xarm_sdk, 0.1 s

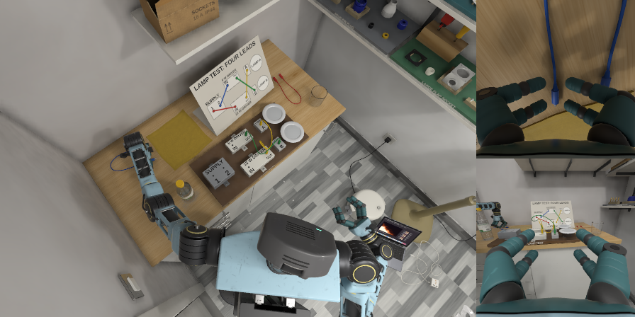R 294 -298 155, 76 64 11, 65 -76 -2, 60, tips 19 -38 131, 19 38 131, -19 38 131, -19 -37 131. L 451 589 14, -2 6 -100, 93 37 1, 23, tips 19 19 110, 19 -20 109, -19 -20 109, -19 20 109. Base. Camera 34 110 1260, 35 3 -94, 10 -100 0
right.set_servo_cartesian([293.7, -298.4, 154.9, -9.6, -83.5, -130.0])
right.set_gripper_position(455)
right.move_thumb(18.6, -38.1, 131.0)
right.move_index(18.6, 37.9, 131.2)
right.move_middle(-18.6, 37.9, 130.9)
right.move_ring(-18.6, -37.5, 131.0)
left.set_servo_cartesian([451.5, 588.6, 14.1, 179.6, -3.6, 111.5])
left.set_gripper_position(175)
left.move_thumb(18.6, 19.4, 109.5)
left.move_index(18.6, -19.7, 109.4)
left.move_middle(-18.6, -19.8, 108.8)
left.move_ring(-18.6, 19.8, 109.0)
base.move(0.0, 0.0, 0.0)

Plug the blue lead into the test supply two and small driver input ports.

right.set_servo_cartesian([293.9, -298.4, 154.6, -9.8, -83.5, -129.9])
right.set_gripper_position(456)
right.move_thumb(18.6, -38.3, 131.0)
right.move_index(18.6, 38.2, 131.2)
right.move_middle(-18.6, 38.3, 130.9)
right.move_ring(-18.6, -37.8, 131.0)
left.set_servo_cartesian([450.6, 588.3, 6.5, 179.8, -4.0, 112.3])
left.set_gripper_position(178)
left.move_thumb(18.6, 19.5, 109.5)
left.move_index(18.6, -19.5, 109.4)
left.move_middle(-18.6, -20.1, 108.9)
left.move_ring(-18.6, 19.6, 108.9)
